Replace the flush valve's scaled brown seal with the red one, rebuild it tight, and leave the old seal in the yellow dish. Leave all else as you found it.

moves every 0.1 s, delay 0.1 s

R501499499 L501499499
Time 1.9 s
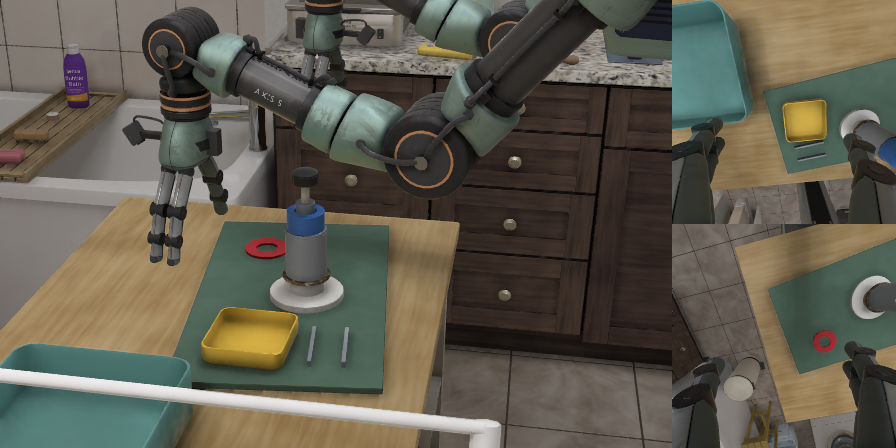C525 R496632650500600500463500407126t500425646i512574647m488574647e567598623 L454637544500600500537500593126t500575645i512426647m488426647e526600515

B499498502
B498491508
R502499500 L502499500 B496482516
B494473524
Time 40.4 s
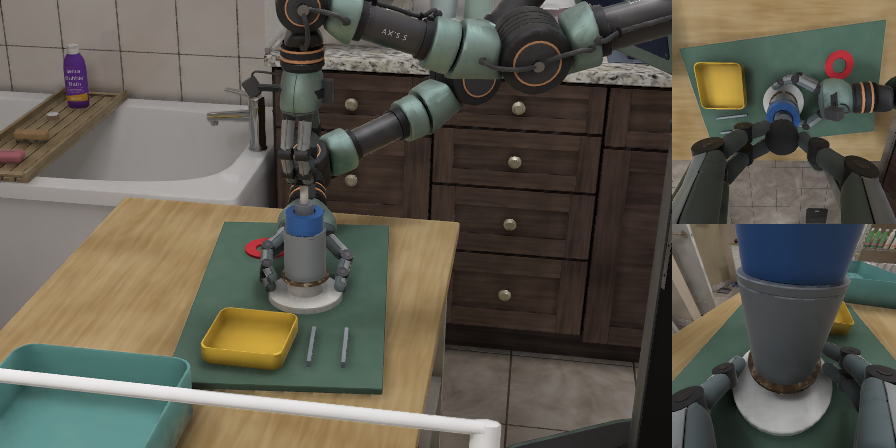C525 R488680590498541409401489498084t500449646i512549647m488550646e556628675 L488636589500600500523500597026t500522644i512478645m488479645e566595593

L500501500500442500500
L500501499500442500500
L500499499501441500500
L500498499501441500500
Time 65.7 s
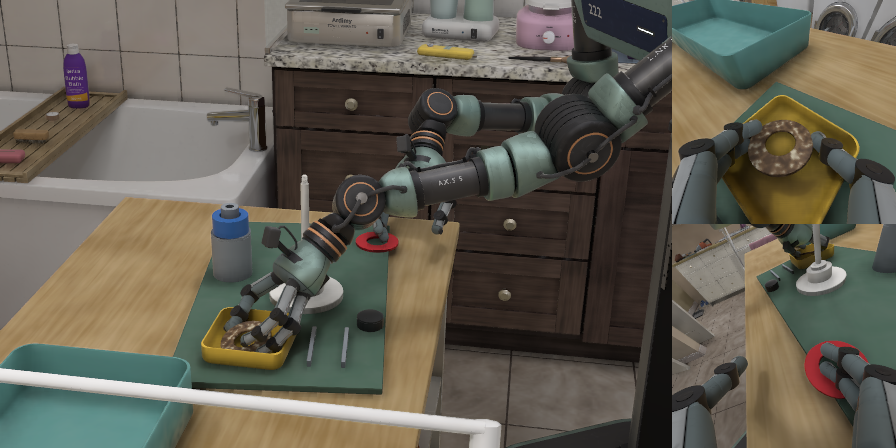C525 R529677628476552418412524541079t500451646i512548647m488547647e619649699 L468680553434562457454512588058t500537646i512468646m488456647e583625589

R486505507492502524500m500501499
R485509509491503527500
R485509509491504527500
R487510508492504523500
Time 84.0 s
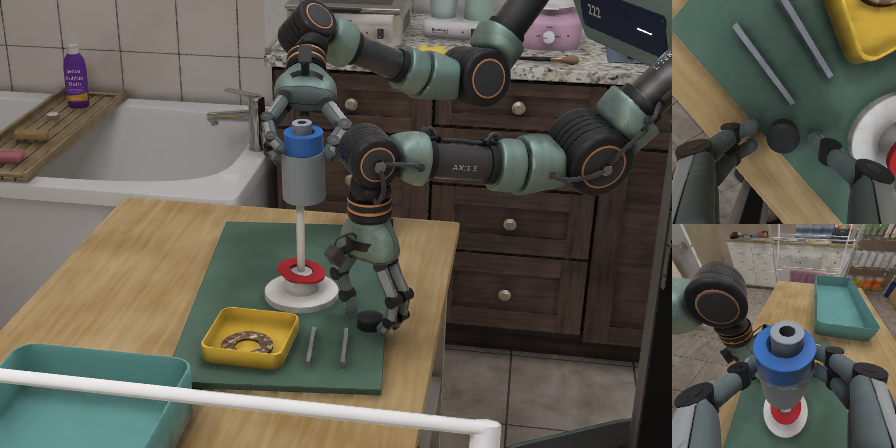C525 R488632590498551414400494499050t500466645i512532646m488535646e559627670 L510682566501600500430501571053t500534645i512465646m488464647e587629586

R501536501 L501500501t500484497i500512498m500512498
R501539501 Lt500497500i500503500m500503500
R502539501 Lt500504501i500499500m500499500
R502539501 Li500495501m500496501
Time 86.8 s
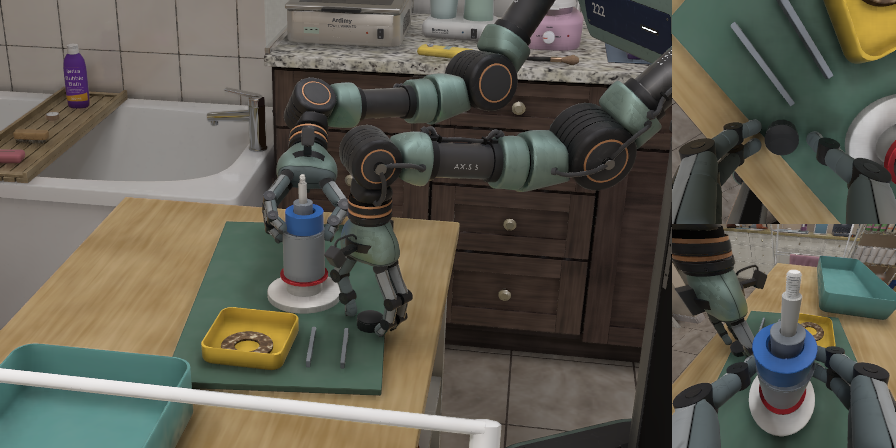C525 R488660590496550414400491499050t500466644i512531645m488535646e561631673 L510682567500600499430500571049t500534645i512468646m488467647e586628585

R503516499t500514497i500490498m500488498 Lt500490500i500510500m500510500
R502515498t500499500i500500501m500500501 Lt500488500i500512500m500512500
Rt500498500i500501500m500501500 Lt500490500i500511500m500511500
Rt500498500i500503501m500503500 Lt500490497i500506498m500507498
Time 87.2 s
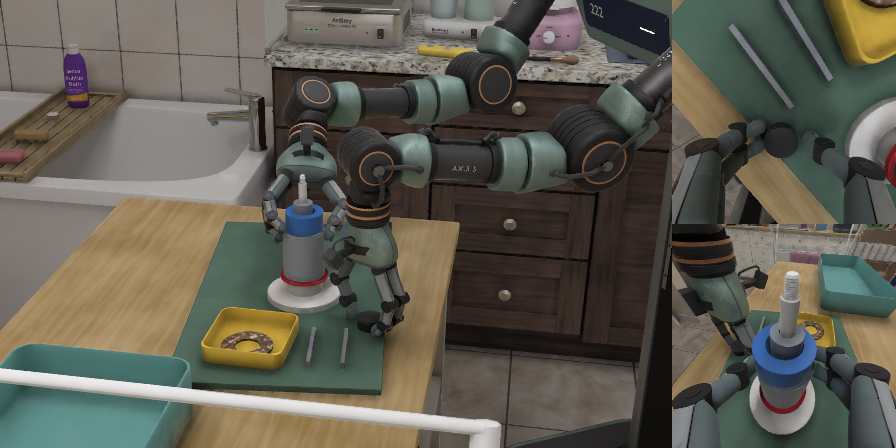C525 R488660590496552415400492499052t500464644i512531645m488535646e562631673 L509682566500600500430500571036t500527646i512474646m488474647e586628585

R504515500502500498500t500498500i500504501m500504500 Lt500479491i500513495m500516494
R502509499498500500500t500491501i500509501m500510500 Lt500470485i500520491m500524490
R502509501494500502500t500486501i500516500m500513500 L502498500i500520493m500525491
R502515502491500503500t500489501i500514501m500510500 L501487501500499501500t500471486i500520492m500527490
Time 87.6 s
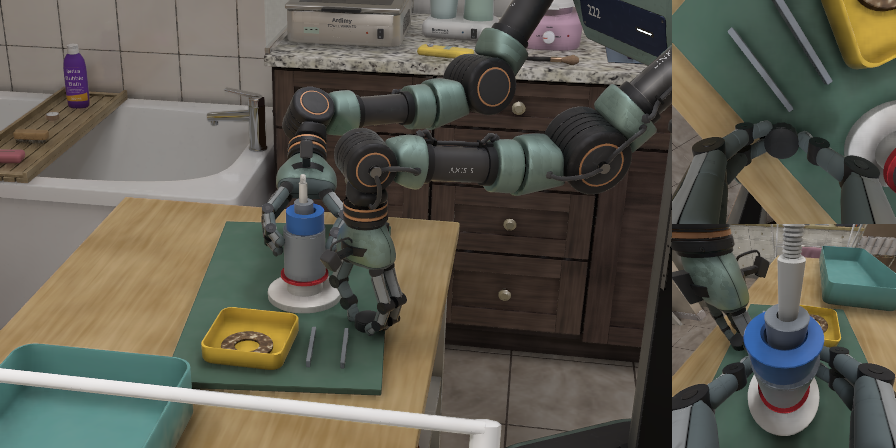C525 R488666589497552415400493499061t500460645i512537646m488540646e562632673 L509683566501600500430501571027t500522644i512480645m488476646e586628585

R501520502491500503500i500507500 L499473501500497501500t500474488i500518494m500525491
R500525502494500502500 L493458503500491500500t500480492i500513496m500521493
R500528502 L487448506500485500500
R500522501 L482445509500483500500i500513496
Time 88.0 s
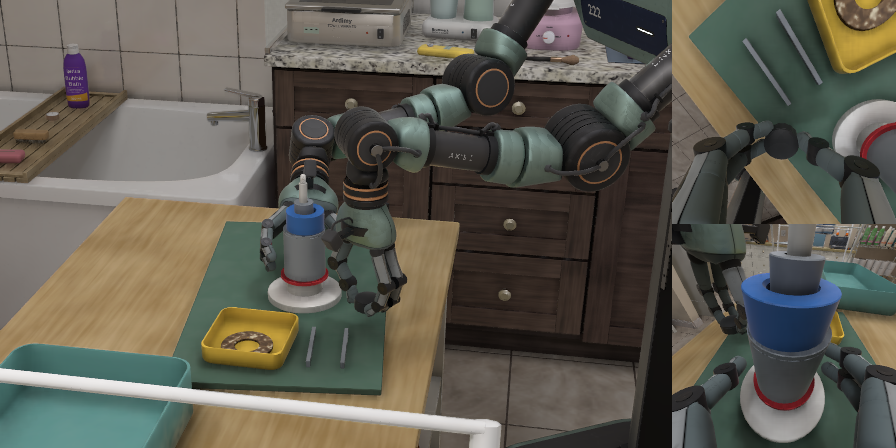C525 R488674590496542410401489500083t500450646i512550646m488549646e562632676 L508673566500600500425500567026t500521644i512481645m488476646e585626585

R501514501 L481446510500482500500
R502508501 L479447513500482500500
R502507501 L478451516500483500500
R502508501 L475454521500483500500
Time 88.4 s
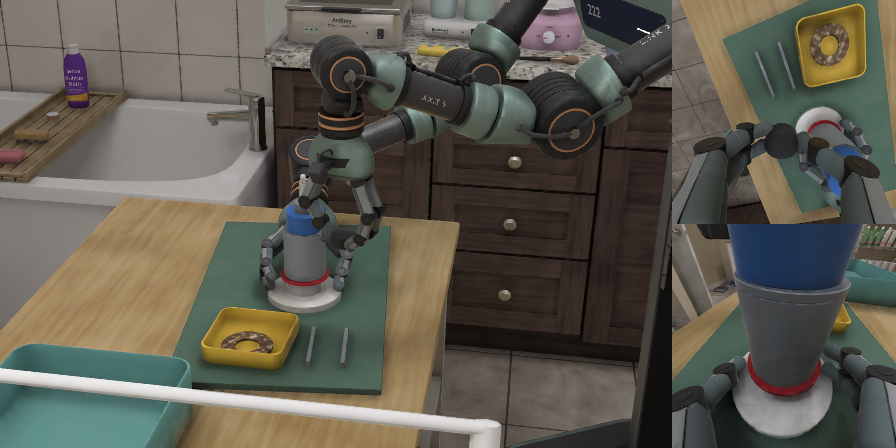C525 R488680590496541409401489500083t500449646i512550646m488550646e559630676 L499650571500600500411500545026t500521644i512480645m488476646e575614586

R502508501t500499500 L474459525500483500500
R502508501 L477471529500484500500
L482485529501487500500
R502508501m500500501 L489495523501491500500
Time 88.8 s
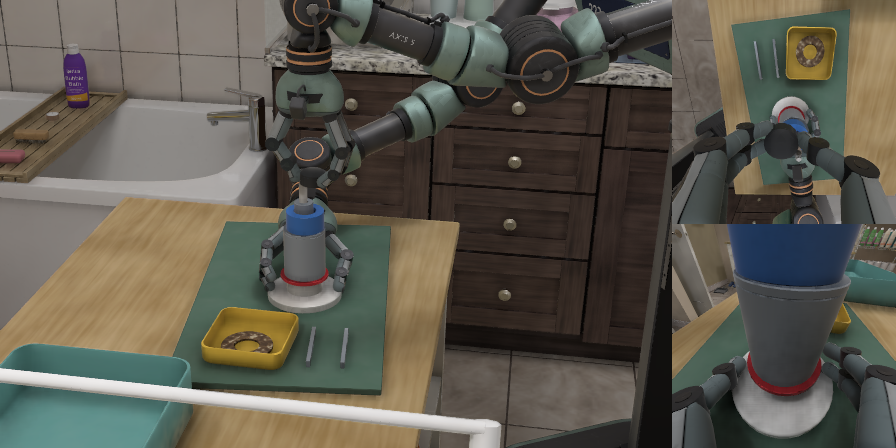C525 R488681590496541409401490500083t500449645i512550646m488550646e557629676 L489633581500600499403500523026t500521644i512480645m488476646e566595589

L495500513500495500500
L498502506
L499501502
Rm500501500
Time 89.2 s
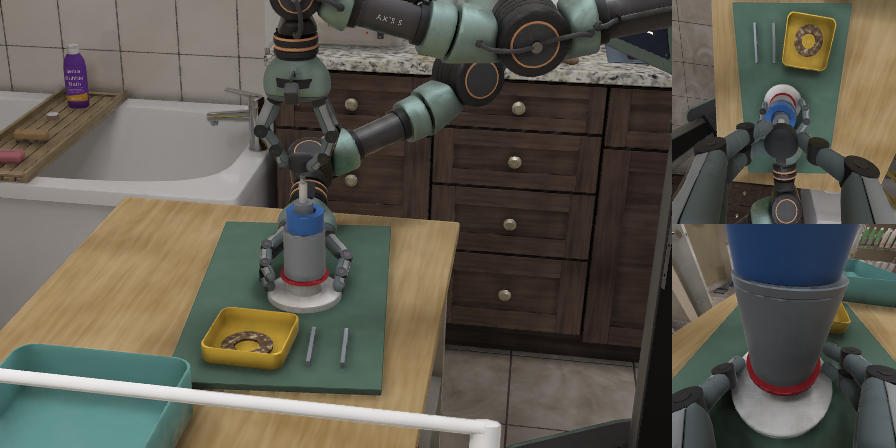C525 R488680590496541409401490500084t500449645i512550646m488549647e557629675 L486632589501600500401501513026t500521644i512480645m488476646e564589591

hold
Rm500502500
L501501499
Rt500500501
hold
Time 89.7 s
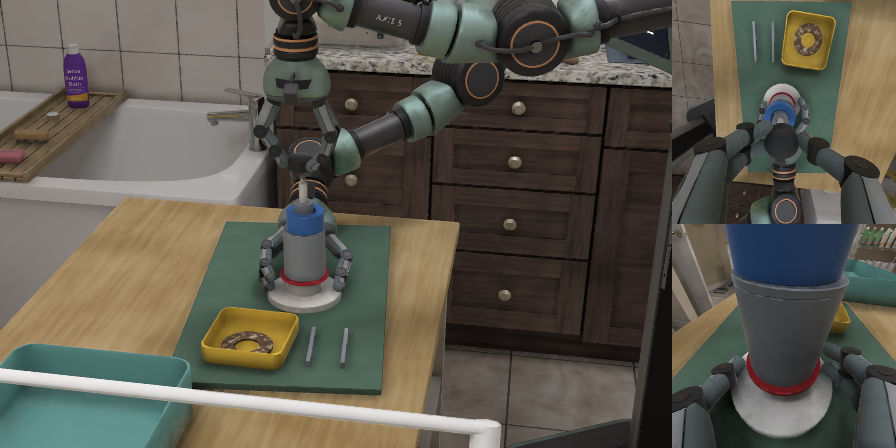C525 R488681590496541409401490500084t500449645i512550646m488549647e557629675 L486632589500600500401500514026t500521644i512480645m488476646e564589591

hold
hold
L501502500500498500500
Rm500502500 L502505502500496501500
L503508502
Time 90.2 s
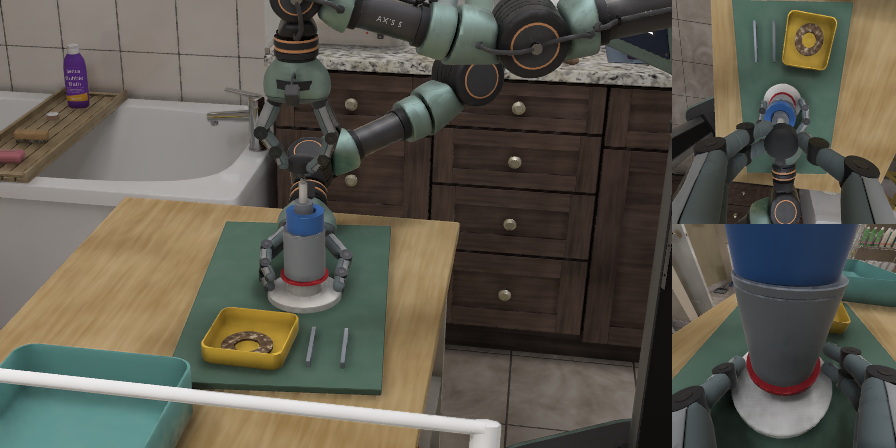C525 R488680590496541409401490500084t500449646i512550646m488549647e557629675 L486633589500600500401500512026t500521644i512480645m488476646e564589592

Rt500501500 L502509500
Rm500503500 L500508499t500480493
L500509499t500479492i500514495m500522492
L500510499t500476490i500517494m500525491
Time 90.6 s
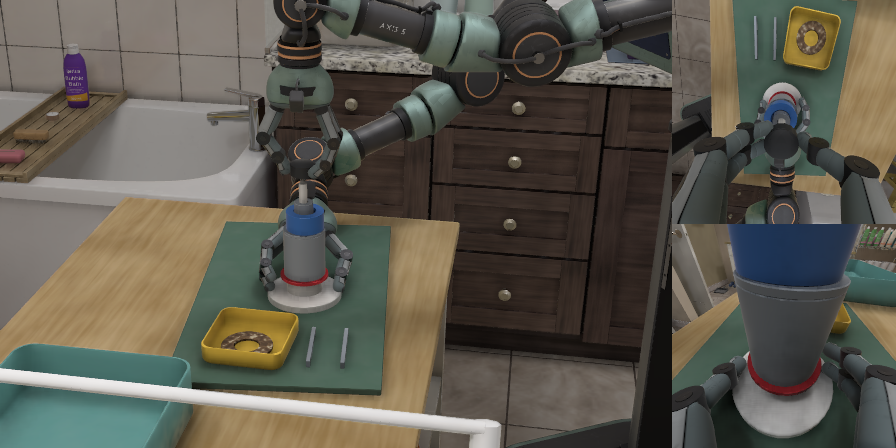C525 R488680590496541409401490500083t500450646i512550646m488551646e557629675 L487635590499600500401499510026t500522644i512481645m488476646e565592592

Rt500499500 Lt500473488i500518494m500527490
Rm500501500 Lt500471486i500519493m500527489
L500510498501500499500
Rt500498500 Lt500472487i500518494
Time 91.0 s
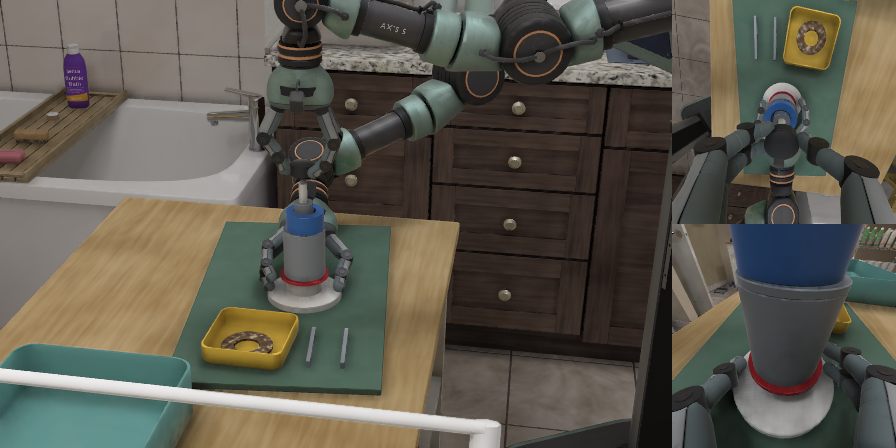C525 R488681590496541409401490500083t500450645i512550646m488551646e557628675 L487635590499600500401499510025t500521644i512482644m488476646e565592592

Rm500500501
L500508499
L500503499
Rt500498500 L500497498
L500496496
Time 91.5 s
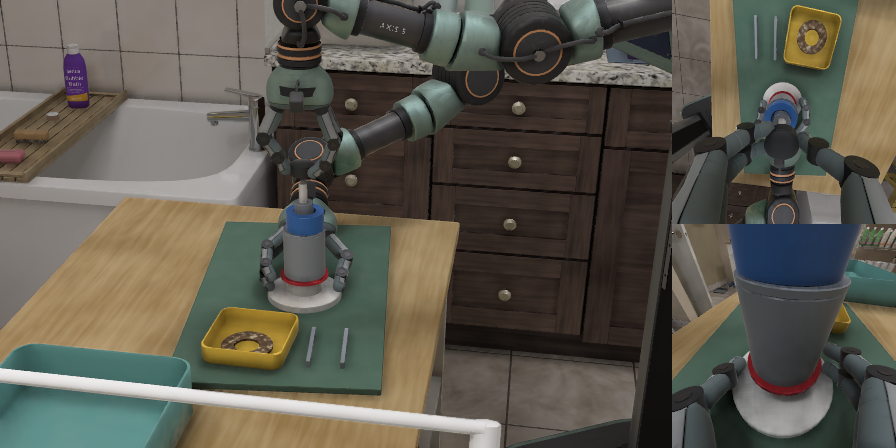C525 R488681590495541409401490500084t500449645i512550646m488550647e557628675 L487635590500600500401500510025t500521644i512482645m488477646e565592592

L500496495t500474488i500517494m500526490
L501498496t500480492i500512496m500521492
Rm500502499 L501501498t500481493i500511497m500521493
Rt500500501 L500506499i500511496
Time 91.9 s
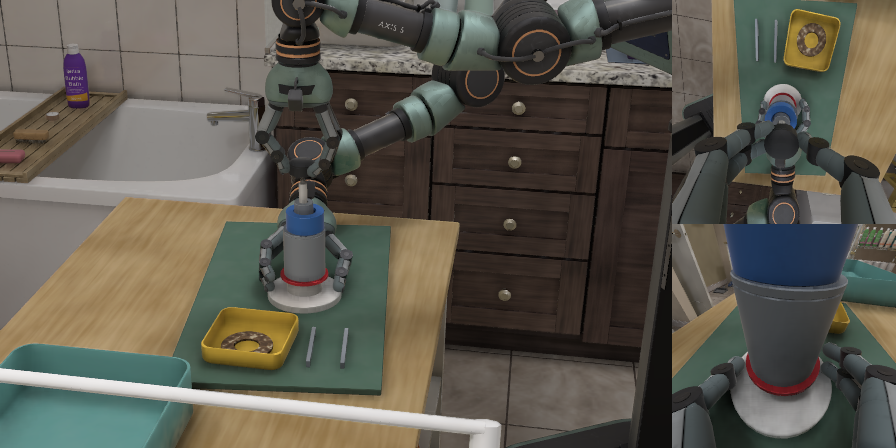C525 R487680590495541409401489500084t500448645i512550646m488549647e557629676 L487634588500600500401500510026t500521644i512481645m488476646e565591591

Rm500502499 L500508499
Rt500500501 L500509499
Rm500502500 L500511499t500477491i500514495m500523492
L500510499t500474489i500516494m500525491
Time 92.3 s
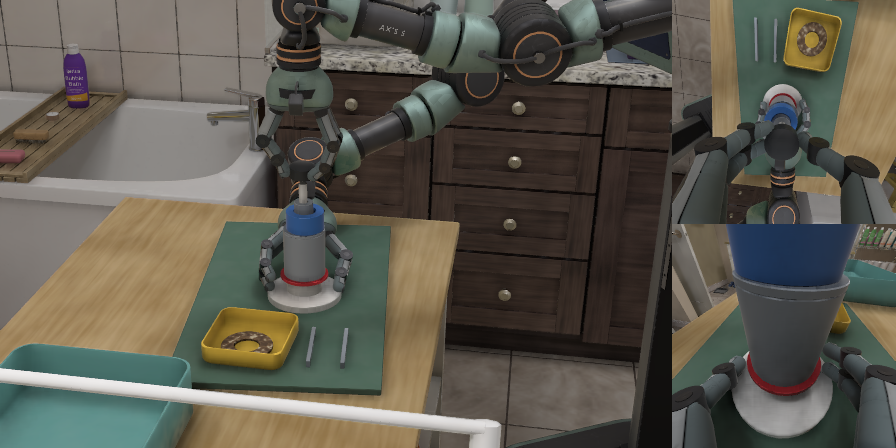C525 R488680590496541409401490500084t500449646i512550646m488550646e557629675 L487636588500600500401500510026t500522644i512481645m488476646e565592591

Rt500499500 L500505498t500472487i500517493m500527489
hold
Rm500501501 Lt500473488i500517494
L500505498500501500500
Rt500498500m500500501 L500505499500508500500
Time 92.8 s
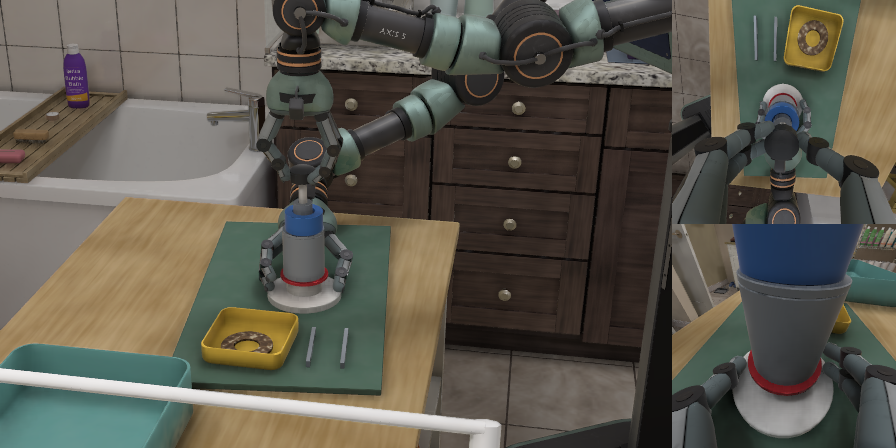C525 R488680590496541409401490500084t500450646i512550646m488551646e557628675 L487637588500600500401500510025t500521644i512482645m488477646e565593591

L499504499500518500500
L499504499500535500500
L499504500500549500500
L499504501500556500500
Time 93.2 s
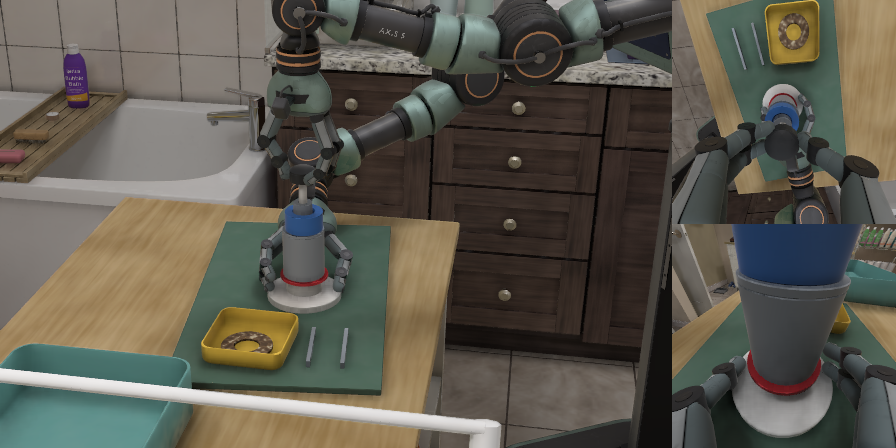C525 R488680590496541409401490500084t500449646i512550646m488550647e557629675 L487637589500600501410499544025t500521644i512482645m488477646e565592591

Rm500501500 L499504501500558500500i500515495m500526490
L500504501500558500500
L500505501500559500500
L501505501500558500500
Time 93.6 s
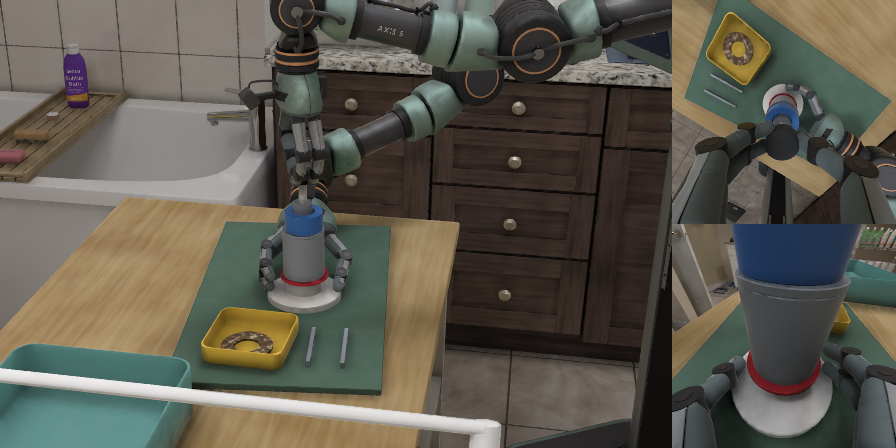C525 R488680590495541409401490500084t500449646i512550646m488550647e557629675 L486637590500600500472500596025t500521644i512482645m488477646e565591592

L502504500500559500500
Rt500499499m500501499 L502505500500558500500
L502505500500558499500
L503504499500557499500
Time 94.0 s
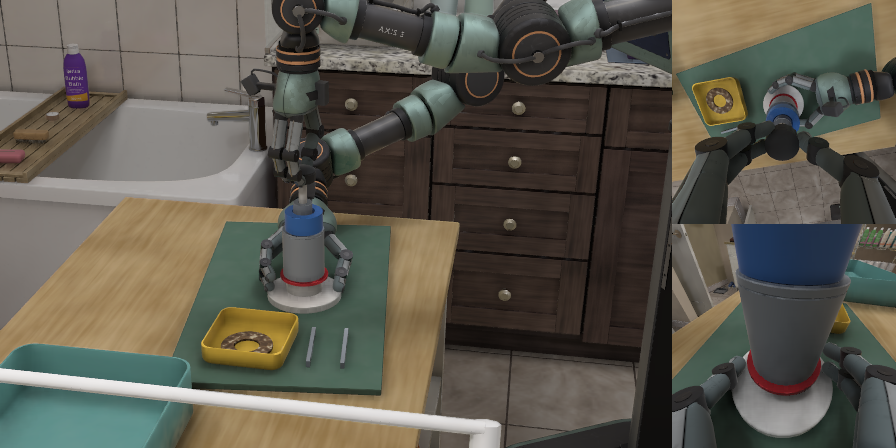C525 R488681590496541409401490500084t500449645i512550646m488550646e557629675 L487637590500600500553500585025t500522644i512482645m488477646e565592593

L503504499500558499500
L503505498500559500500
Rt500498501 L503505497500558500500
Rm500500501 L503504497500558499500
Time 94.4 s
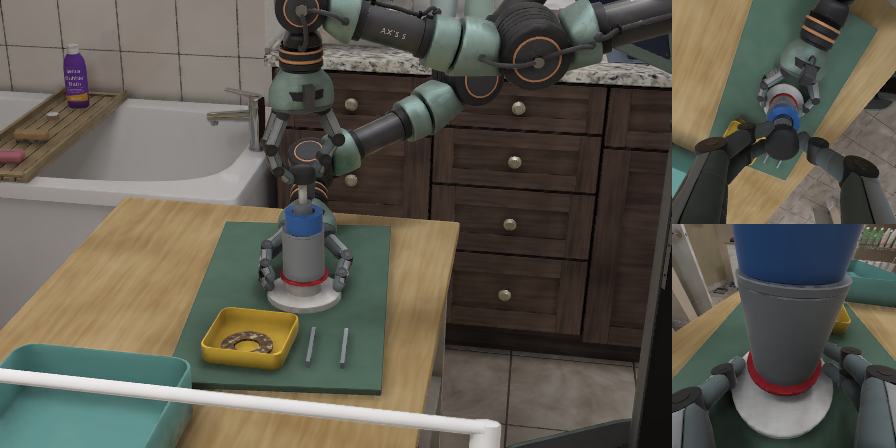C525 R488681590495541409401490500084t500449645i512550646m488550646e557629675 L488637591499600500598501519025t500522644i512482645m488477646e566594593

Rt500498501 L502505497500558499500
L502505496500559499500
L502504496500558499500
L501505495500559499500
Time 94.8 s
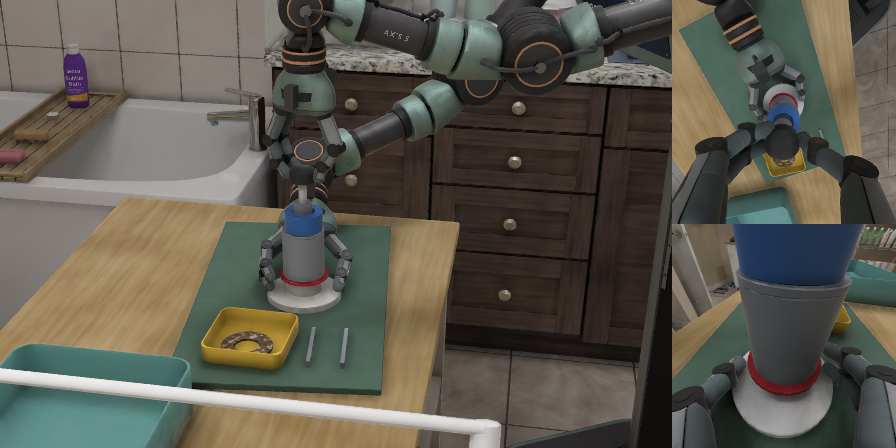C525 R488680590496541409401490500084t500449646i512550646m488550647e557628675 L489637590499600500580500440025t500521644i512482645m488477646e566596593

L500505495500558500500t500474488i500515495m500525490
L500504496500558500500
L499504496500557499500
L499505496500558499500
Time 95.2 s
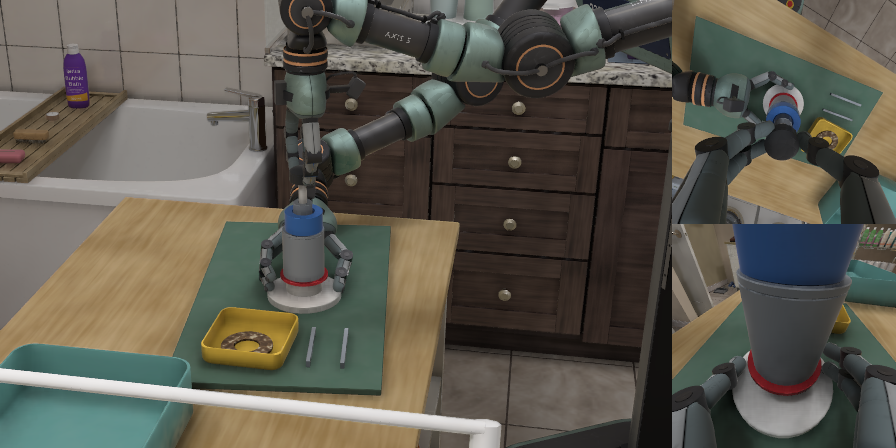C525 R488680590496541409401490500084t500449646i512550646m488550647e557628675 L489637589499600500511500401025t500521644i512482645m488477646e566597593

L499505496500559500500
L498504497500558500500
L498504497499558500500
Rm500499500 L498505498499558500500
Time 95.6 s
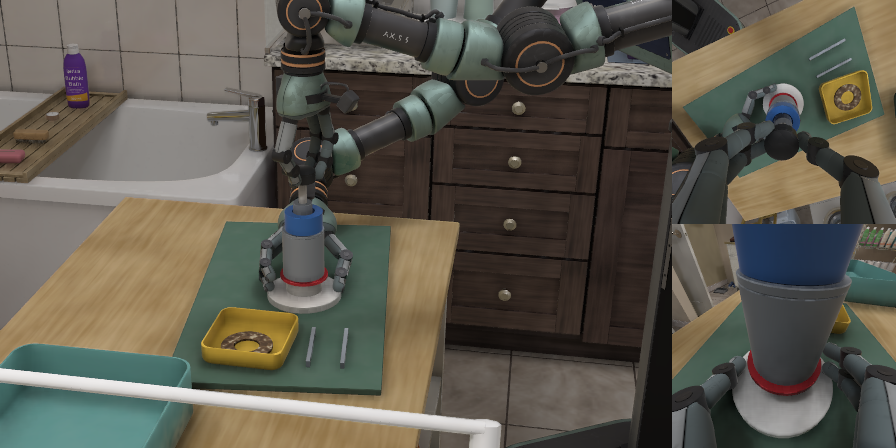C525 R488680590496541409401490500084t500449646i512550646m488550647e557628675 L488637588499600501433500426025t500521644i512482645m488476646e566595592

L498504498500554500500
Rt500498500 L498504498500536499500
L499504499500515500500
L500504499
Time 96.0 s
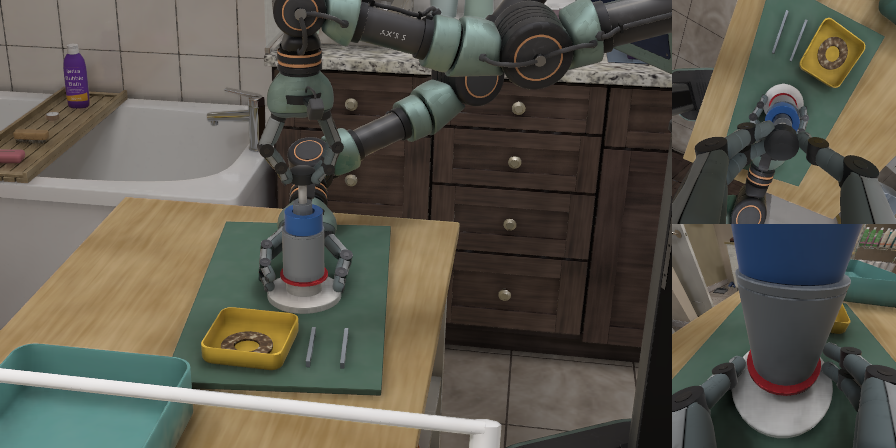C525 R488680590496541409401490500084t500449646i512550646m488550647e557629675 L487637588500600500402500478025t500521644i512482645m488476646e565593591

Lt500474488i500516494m500527490
Lt500480492i500512496m500521493
Lt500493498i500504499m500507498
L500503499t500501500i500499500m500499500
L500502499t500502500i500498500m500498500
L500501499t500503500i500497500m500497500
Lt500504500i500496500m500497500
Rm500501500 L500500501500499500500t500508501i500489501m500492501
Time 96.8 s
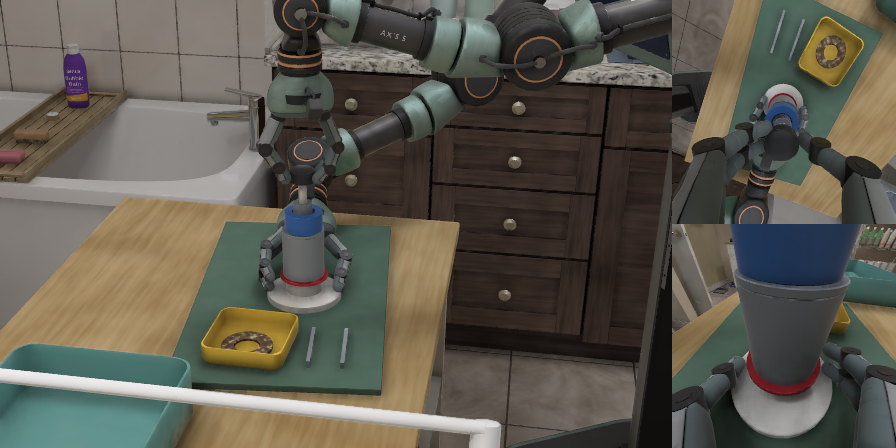C525 R487680590496541409401490500084t500448645i512550646m488549647e557629675 L487637588500600501402500479031t500524645i512479645m488473646e565594592

Rt500499500 L500499501500493500500i500489501
L500498501500485500500t500506501i500492501m500496501
L501499501500468500500t500503500m500501500
L501499501500452500500m500501500
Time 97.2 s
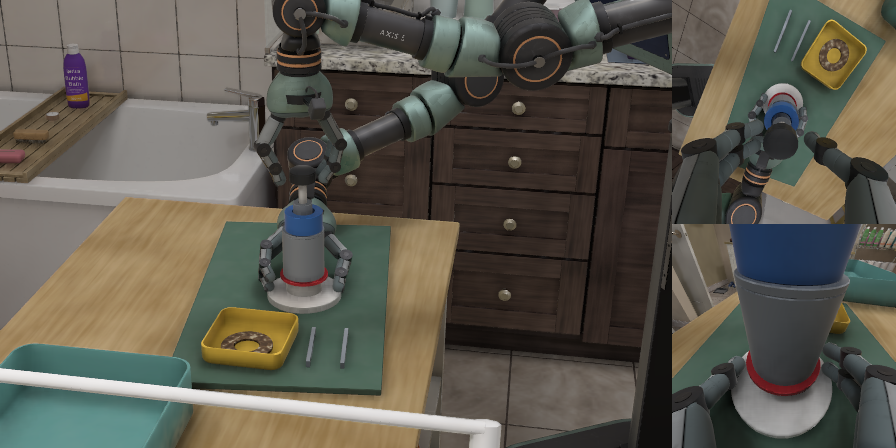C525 R487681590496541409401490500084t500448645i512550646m488550646e557629675 L487637588500600500405500468047t500531645i512469646m488467647e565593592

L501499500500444500500m500501500
Rt500499500 L501499499500442500500
Rt500500501 L501500499500442500500
L501500499500443500500
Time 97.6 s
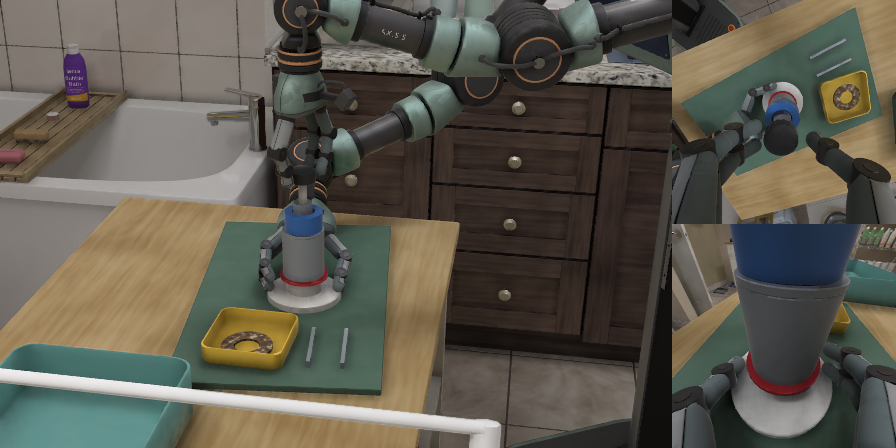C525 R487681590496541409401490500084t500448645i512550646m488550646e557629675 L487637589499600500452500412048t500533645i512468646m488468647e565594592

L501500499500443500500
Rm500501501 L502500499500443500500
L502500500500442500500
Rt500499500 L501500500500442500500
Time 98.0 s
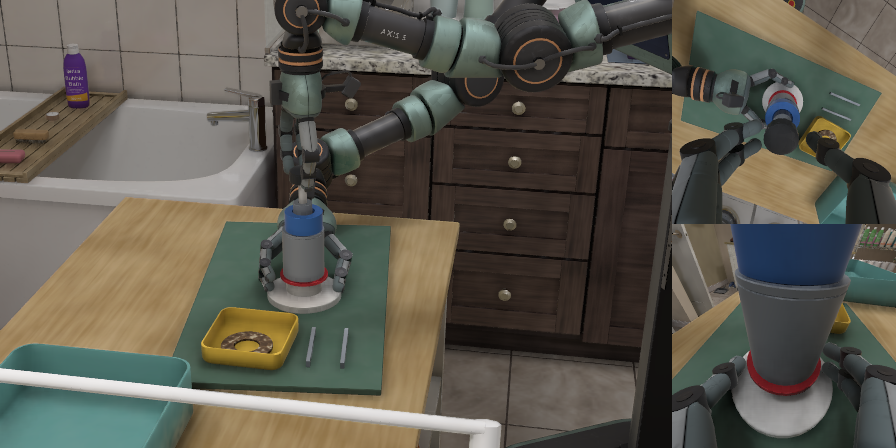C525 R487680590496541409401490500084t500449646i512550646m488550646e557629675 L487637589499600500533500406048t500533645i512468646m488468647e566594592

L501500500501441500500
Rm500501500 L501500500501442500500
Rt500500499 L501500500500442500500
L501500500500442500500
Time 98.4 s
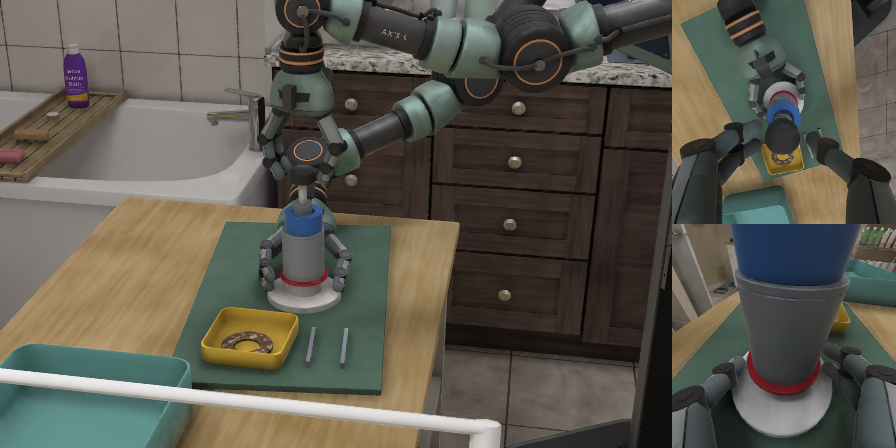C525 R487680590496541409401490500084t500449646i512550646m488550647e557629675 L488637589500600500592500461048t500533645i512468646m488468647e566595593

L500500501500442500500
L500500501500443500500
L500500500500443500500
Rt500500501m500501500 L500500500500443500500
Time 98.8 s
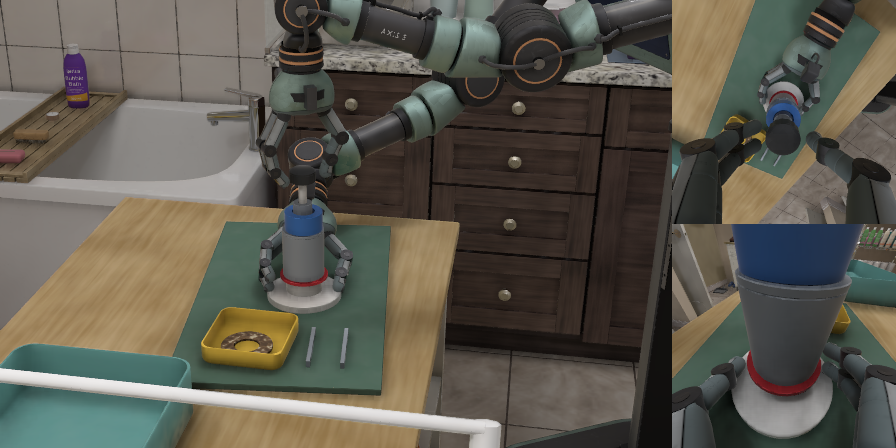C525 R487681590495541409401489500084t500449645i512550646m488550647e557629675 L488637589500600500590500543048t500533645i512468646m488468647e566594593

L499500500500443500500
L499500500500442500500
L500500500500442500500
L500500499500443500500
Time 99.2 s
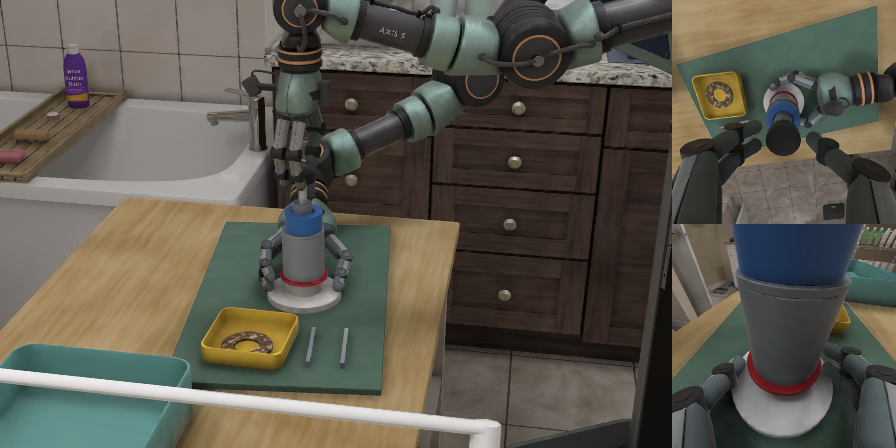C525 R488681590495541409401490500084t500449645i512550646m488550647e557629675 L487637590500600500528500596048t500533645i512468646m488468647e565593593

L499500499500443500500
L499500499500443500500
L500500499500442501500
L500500499500442501500
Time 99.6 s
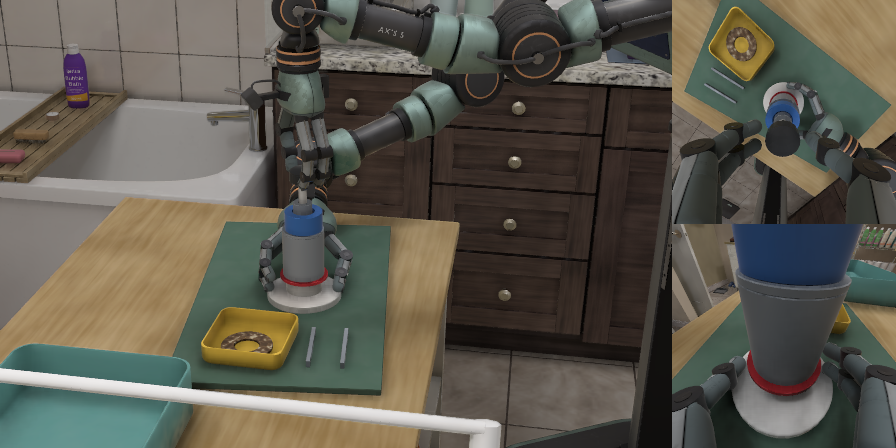C525 R488681590496541409401490500084t500449645i512550646m488550647e557629675 L487637590501600500448500586048t500533645i512468646m488468647e565592592

L500500499500442500500
L500500498500446499500
L500500498500466500500
Rm500500499 L500500499500487500500
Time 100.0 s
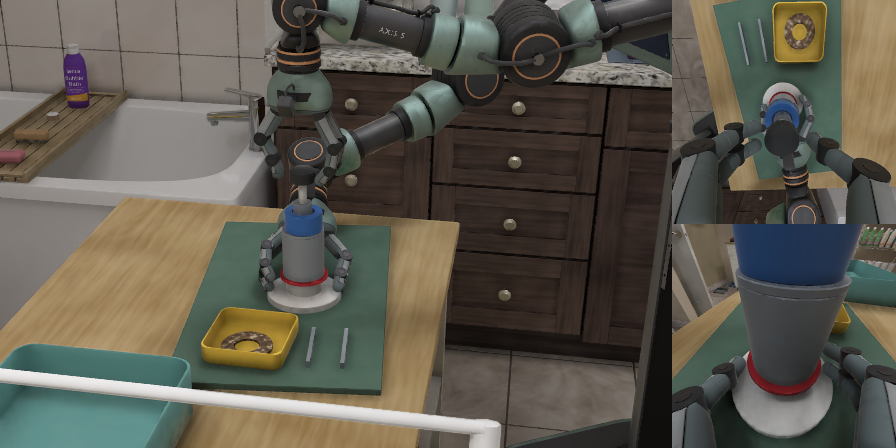C525 R488681590496541409401490500084t500449645i512550646m488550647e557629675 L487637589500600500402500520048t500533645i512468646m488468647e565593592

hold
hold
hold
hold
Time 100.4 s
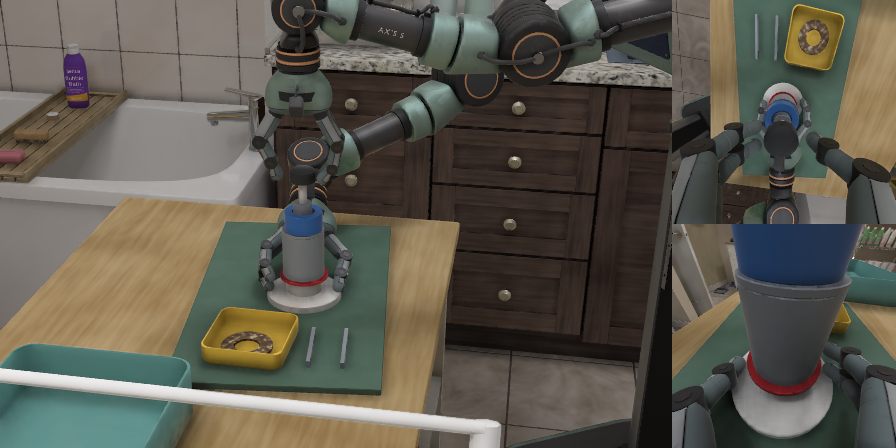C525 R488681590496541409401490500084t500449645i512550646m488550646e557629675 L487637589500600500400500509048t500533645i512468646m488468647e565592592

Rt500499501m500500501 L501500500t500492500i500508500m500509500
L502501500t500488500i500512500m500512500
Lm500511500
Rt500499500m500500501 L501501499500501500500t500492498i500506499m500506498
L500502499500508500500t500483493i500512496m500513495
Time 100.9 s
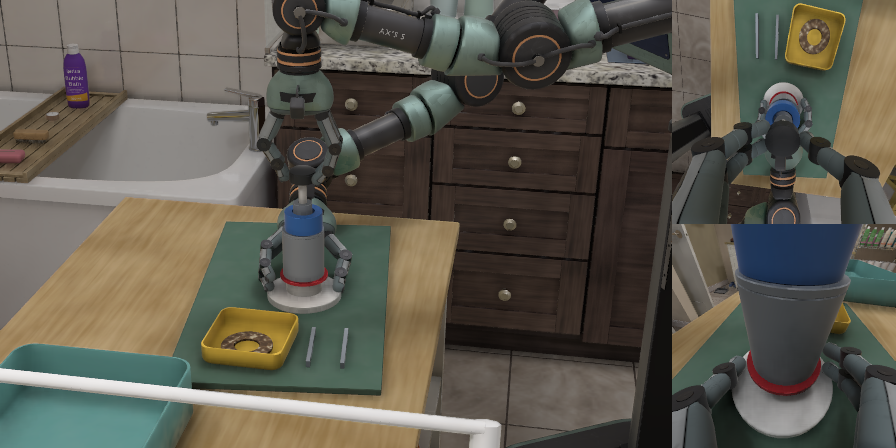C525 R488680590496541409401490500084t500449646i512550646m488550646e557629675 L487637589500600500400500509030t500524646i512477647m488476647e565593592

L500504499500519500500t500473487i500520492m500522491
L500504500500535500500t500476489i500518493m500520493
L501503500500549500500t500478491i500517494m500519494
L501503500500556500500t500475489i500519493m500522493
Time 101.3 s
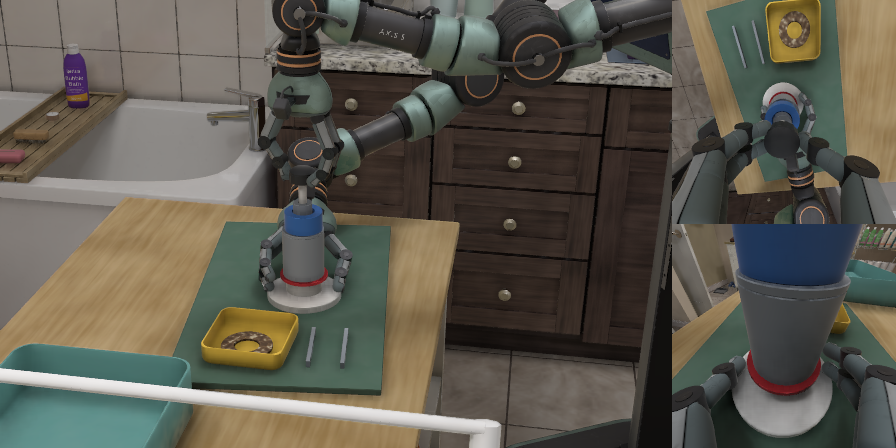C525 R488680590496541409401490500084t500449646i512550646m488550647e557629675 L487637590500600500410500544026t500521644i512479646m488477646e565593592

L501503500500558500500t500472487i500522492m500524491
L502503500500557500500t500471486i500523491m500525491
L502503499500557500500
L502503499500559499500
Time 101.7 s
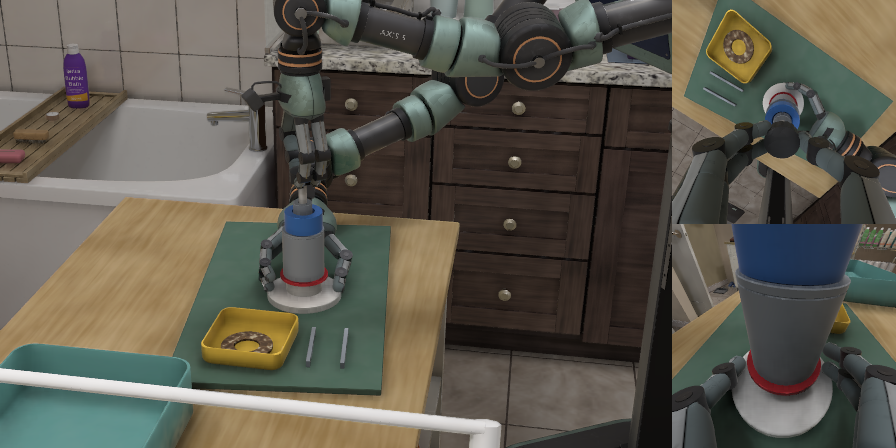C525 R488680590496541409401490500084t500449646i512550646m488550647e557629675 L487638590499600500471500596026t500521644i512479645m488478646e565594593

L502503499500559499500
Rt500499499 L502503498501557499500
L502503498501558500500
Rm500500499 L502503498500558500500
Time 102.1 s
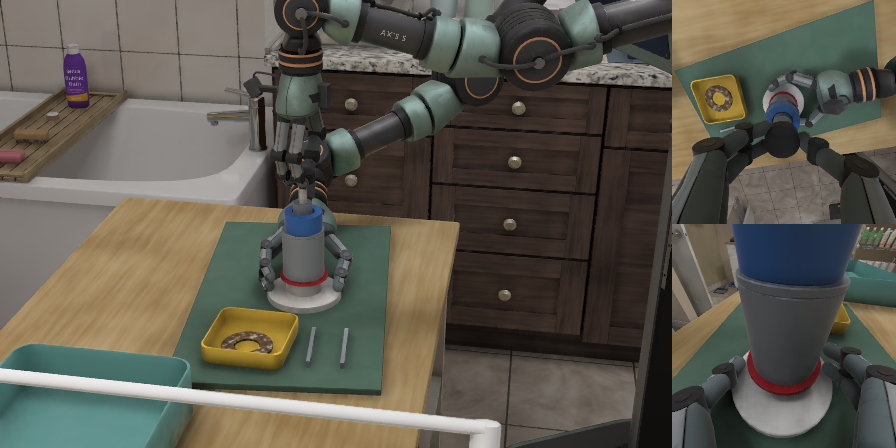C525 R487680590495541409401490500084t500449645i512550646m488550647e557629675 L488638590500600500552500585026t500521644i512479645m488478646e566594593

L502503498500558500500
L501503497500558499500
Rt500499501 L501503497500559499500
L501503497500558499500
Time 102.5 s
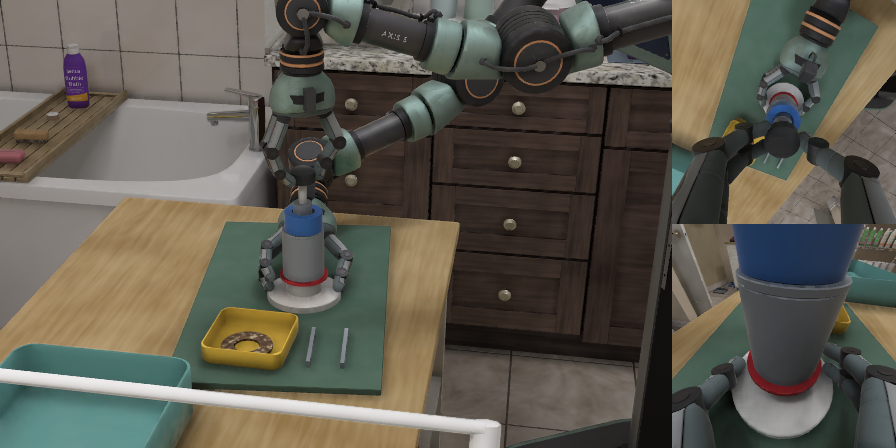C525 R488681589495541409401490500084t500449645i512550646m488550646e557629675 L488638590500600500598500518026t500521644i512479645m488478646e566595593

Rt500499501m500499501 L501503497500557500500
L500503497500558500500
L500503497500558499500
L500503497500558499500
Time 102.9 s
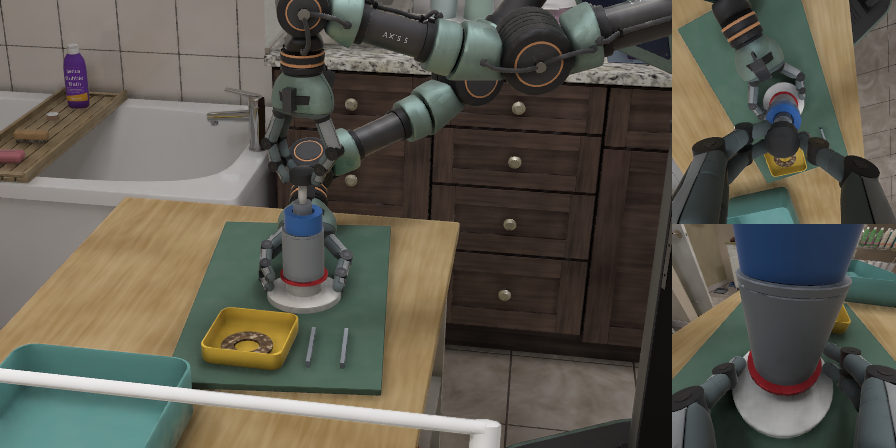C525 R488681590496541409401490500084t500449646i512550646m488550646e557628675 L488638589499600500580500440026t500521644i512479645m488478646e566595593

L499503498500559500500
L499503498500558500500
L499503498499558500500
L499503499499557500500
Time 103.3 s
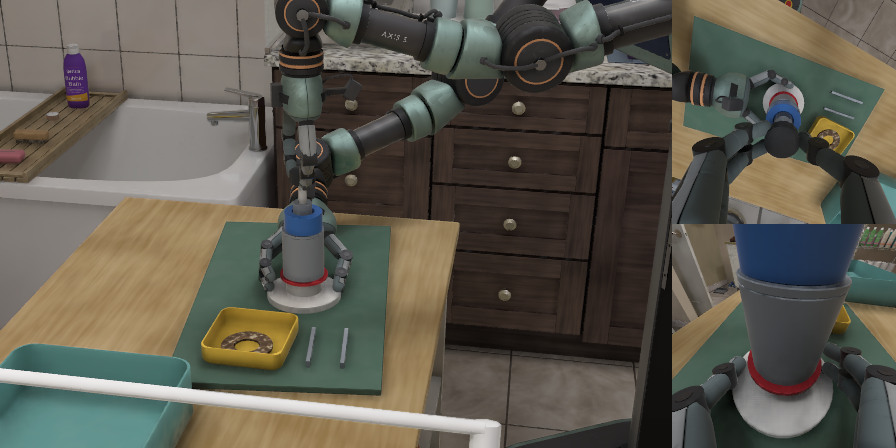C525 R488680590496541409401490500084t500449646i512550646m488550647e557629675 L488638589500600500509500400026t500521644i512479645m488478646e566595592

L499503499500558500500
L499503499500559499500
L499503499500559500500
Rt500498500 L500503500500559500500
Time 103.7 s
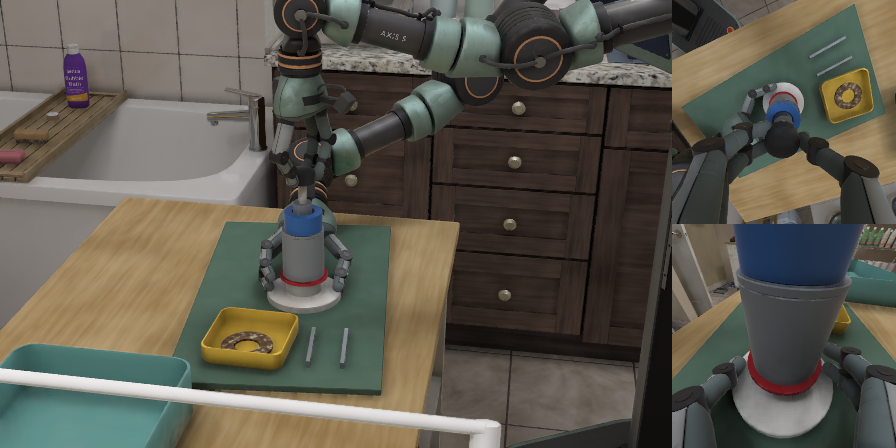C525 R488680590496541409401490500084t500449646i512550646m488550647e557629675 L487638589500600500432500427026t500521644i512479645m488478646e565594592

L500503500500553500500
L500503500499534500500
Rm500499500
L500503499500503500500
